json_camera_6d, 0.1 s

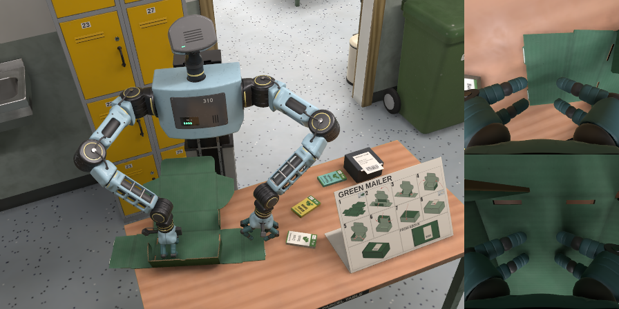R -226 361 1790, 8 75 65, -1 -66 76, 37, tips 19 -27 111, 19 27 111, -19 27 111, -19 -27 111. L 95 305 1750, -9 75 66, -100 -7 -6, 36, tips 18 26 111, 19 -26 110, -19 -26 111, -19 26 111. Base. Camera 2223, -8 -75 -65
{"right": {"position": [-0.226, 0.361, 1.790], "rotation": [-0.997, 0.070, 0.043, -0.013, -0.655, 0.755], "gripper": 0.037, "thumb": [0.019, -0.027, 0.111], "index": [0.019, 0.027, 0.111], "middle": [-0.019, 0.027, 0.111], "ring": [-0.019, -0.027, 0.111]}, "left": {"position": [0.095, 0.305, 1.750], "rotation": [-0.002, 0.662, -0.750, -0.996, -0.070, -0.059], "gripper": 0.036, "thumb": [0.018, 0.026, 0.111], "index": [0.019, -0.026, 0.110], "middle": [-0.019, -0.026, 0.111], "ring": [-0.019, 0.026, 0.111]}, "base": [0.000, 0.000, 0.000]}

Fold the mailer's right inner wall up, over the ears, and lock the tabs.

{"right": {"position": [-0.226, 0.370, 1.800], "rotation": [-0.997, 0.069, 0.043, -0.013, -0.656, 0.754], "gripper": 0.045, "thumb": [0.019, -0.031, 0.113], "index": [0.019, 0.036, 0.116], "middle": [-0.019, 0.036, 0.116], "ring": [-0.019, -0.031, 0.113]}, "left": {"position": [0.100, 0.333, 1.774], "rotation": [-0.001, 0.655, -0.755, -0.995, -0.076, -0.064], "gripper": 0.036, "thumb": [0.018, 0.026, 0.111], "index": [0.019, -0.026, 0.111], "middle": [-0.019, -0.027, 0.111], "ring": [-0.019, 0.026, 0.111]}, "base": [0.000, 0.000, 0.000]}
